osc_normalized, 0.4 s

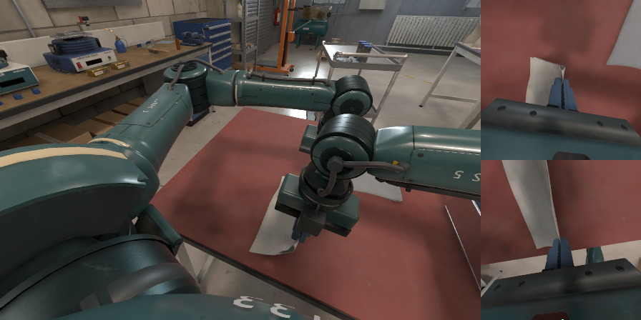R 309 108 74, -1 5 -100, 31 -95 -5, 2. L 487 164 74, 10 9 -99, 31 -95 -5, 2. Base. Head 43 40. Camera 92 58 418, 56 52 -64, 68 -73 0

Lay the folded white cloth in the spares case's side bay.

[-0.001, 0.008, 0.315, -0.059, -0.015, 0.000, 0.93, 0.001, 0.012, 0.308, -0.053, -0.017, -0.001, 0.95, 0.000, 0.000, 0.000, 0.000, 0.000]
